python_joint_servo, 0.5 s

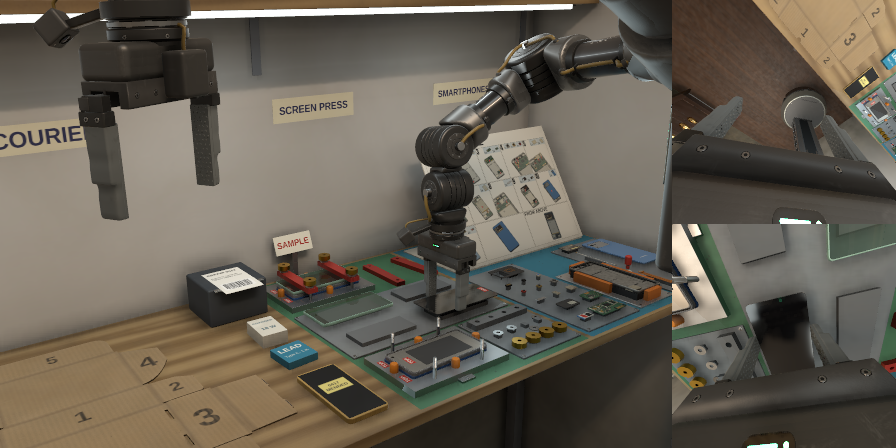R joints 82 42 -117 96 -59 -9 -97, 482 -339 885, 0 0 -100, 86 -50 0, 71. L joints 137 38 -133 99 -75 33 141, 517 366 1258, 0 0 -100, 0 -100 0, 110. Torso joints 865. Base. Camera 133 802 1391, 43 -85 -29, -90 -44 -3
right.servo_j([1.426, 0.741, -2.034, 1.675, -1.025, -0.161, -1.701])
right.gripper.move(0.071)
left.servo_j([2.397, 0.669, -2.323, 1.726, -1.307, 0.582, 2.464])
left.gripper.move(0.110)
torso.move(0.865)
base.move(0.000, 0.000, 0.000)

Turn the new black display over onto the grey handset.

right.servo_j([1.491, 0.749, -1.998, 1.772, -1.117, -0.144, -1.299])
right.gripper.move(0.065)
left.servo_j([2.398, 0.668, -2.323, 1.724, -1.309, 0.585, 2.462])
torso.move(0.863)
